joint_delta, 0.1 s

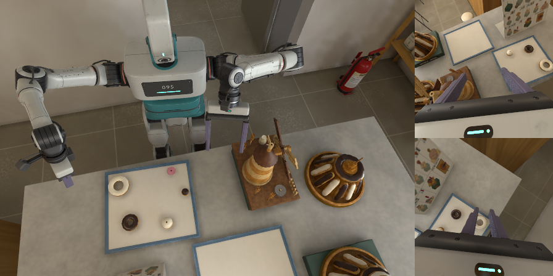R joints 141 43 -122 80 -72 101 87, 503 -364 315, 13 -22 -97, -87 -50 0, 32. L joints 144 48 -101 108 -72 87 50, 459 192 373, 53 -8 -85, -17 -99 -1, 105. Torso joints 372. Base. Camera 833 80 1204, -45 6 -89, 10 99 2

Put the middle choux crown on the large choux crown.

R500500500501500499501500 L463455506539488424528500 B500500500
